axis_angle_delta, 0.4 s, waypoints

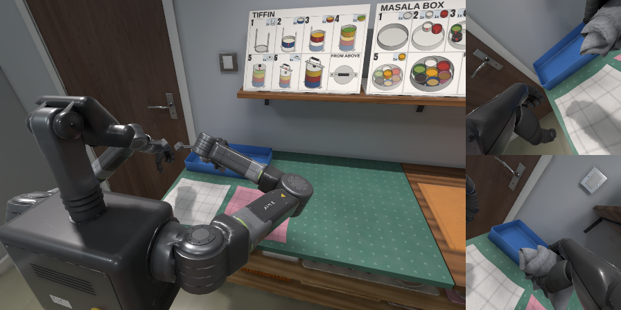R 558 -42 952, 28 5 -96, 94 17 29, 21, tips 15 29 124, 21 66 125, 4 65 125, -13 60 122, -28 62 110. L 506 162 922, 0 -1 -100, -100 2 0, 60, tips 15 -9 124, 21 -84 126, 4 -84 125, -12 -85 122, -28 -87 109. Base. Camera -198 -388 1509, 79 28 -55, 29 -95 -7

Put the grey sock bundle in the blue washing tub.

right position: 0.0 0.0 0.0; rotation: 0.99 -0.13 -0.11 0.1; gripper: 1.9; thumb: 0.0 0.1 0.0; index: 0.0 -0.1 0.0; middle: 0.0 0.0 0.0; ring: 0.0 0.1 0.0; little: 0.0 0.0 0.0
left position: 0.0 0.0 0.0; rotation: 0.99 -0.10 0.06 0.2; gripper: 6.0; thumb: 0.0 0.0 0.0; index: 0.0 0.0 0.0; middle: 0.0 0.0 0.0; little: 0.0 0.0 0.0
base: 0.1 3.4 -0.5
